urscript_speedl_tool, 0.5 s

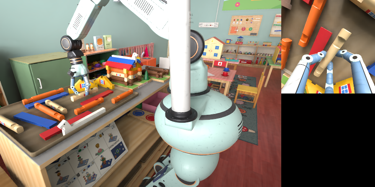R -292 328 775, 18 98 -12, -82 22 53, 30, tips 0 -13 149, 21 18 148, -20 18 147. Base. Camera 1197, 0 40 92, 100 -1 0

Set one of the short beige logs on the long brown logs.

speedl(in_tool([-0.001, -0.007, -0.031, 0.00, 0.00, 0.00]), a=5)
rq_move(228)
set_thumb([0.000, 0.000, 0.000])
set_index([0.000, 0.000, 0.000])
set_middle([0.000, 0.000, 0.000])
set_base([0.000, 0.000, 0.000])
